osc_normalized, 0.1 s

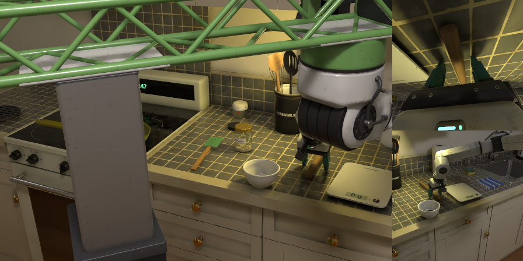R 616 521 17, 28 28 -92, -71 71 0, 60. Camera -144 -704 783, 26 87 -41, 95 -30 -4

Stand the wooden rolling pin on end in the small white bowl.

[0.002, 0.002, -0.002, 0.000, 0.000, 0.000, 0.57]
